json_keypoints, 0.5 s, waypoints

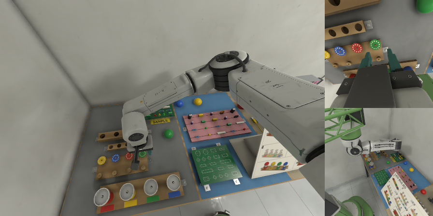R 709 123 68, -1 0 -100, -41 -91 0, 48. Base. Camera 506 152 615, 53 -35 -77, -55 -83 0
{"arm": {"points": [710.1, 122.3, 188.4, 723.3, 153.7, 68.5, 695.4, 91.9, 68.4]}, "base": [0.0, 0.0, 0.000]}

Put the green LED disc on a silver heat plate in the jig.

{"arm": {"points": [726.3, 126.6, 161.7, 740.2, 158.2, 41.9, 712.4, 96.4, 41.5]}}
